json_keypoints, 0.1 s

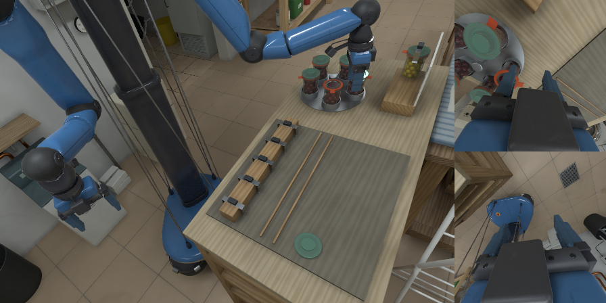R 315 -288 135, 0 0 -100, 0 -100 0, 94. L 377 605 145, 2 3 -100, 79 -62 0, 56. Base. Camera 871 -74 719, -65 23 -73, 51 84 -19
{"right": {"points": [315.0, -288.1, 254.5, 315.2, -231.1, 134.5, 315.1, -345.1, 134.5]}, "left": {"points": [375.6, 601.9, 264.7, 407.4, 581.6, 144.6, 347.6, 628.6, 144.9]}, "base": [0.0, 0.0, 0.000]}

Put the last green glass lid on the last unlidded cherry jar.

{"right": {"points": [314.7, -287.7, 254.8, 315.0, -230.6, 134.8, 314.9, -344.6, 134.8]}, "left": {"points": [402.1, 557.8, 256.4, 432.8, 534.7, 136.5, 377.7, 587.2, 136.4]}, "base": [-0.1, 0.2, 0.000]}
